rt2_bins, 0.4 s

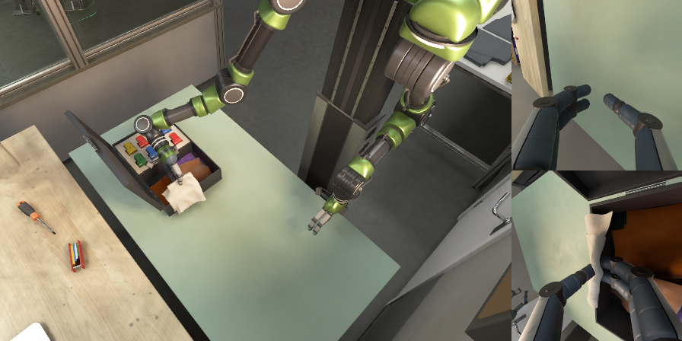R 533 -256 975, 8 55 -83, 6 -84 -55, 0, tips 0 -8 144, 12 9 146, -12 8 145. L 286 225 977, 67 0 -74, -74 0 -67, 18, tips 0 18 146, 12 -17 147, -12 -17 146. Base. Camera 801 423 2084, -39 -39 -83, -74 68 3

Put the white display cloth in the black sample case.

0 127 125 127 129 128 128 255 128 128 128 128 128 128 128 128 128 128 128 128 128 128 128 218 128 128 128 128 128 128 128 128 128 128 128 128
